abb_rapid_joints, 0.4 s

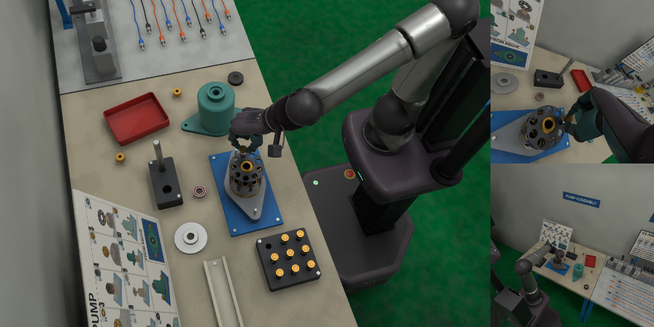R joints -10 -1 1 113 -38 46 68, 481 6 1023, 2 -1 -100, 82 -58 3, 5, tips 16 33 124, 16 61 125, 7 45 62, -10 43 56, -22 42 51. Torso joints 595. Base. Camera 686 576 2022, -17 -46 -87, -96 28 4
MoveAbsJ [-10.0,-0.7,1.0,112.9,-38.5,45.8,68.3], vmax, fine, tool0;
g_MoveTo 4.8;
Set_thumb [16.2,33.2,123.9];
Set_index [16.1,61.3,125.2];
Set_middle [6.8,44.7,62.4];
Set_ring [-10.2,42.7,56.3];
Set_little [-22.0,42.1,51.1];
Set_torso [594.5];
Set_base [0.0,0.0,0.0];

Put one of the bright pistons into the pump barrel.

MoveAbsJ [-10.0,-0.4,1.0,113.6,-39.2,44.9,69.3], vmax, fine, tool0;
g_MoveTo 0.0;
Set_thumb [17.4,43.3,120.8];
Set_index [17.5,51.1,122.1];
Set_middle [6.7,44.7,62.3];
Set_ring [-10.5,42.2,55.8];
Set_little [-21.6,42.1,51.2];
Set_base [0.0,0.1,0.0];
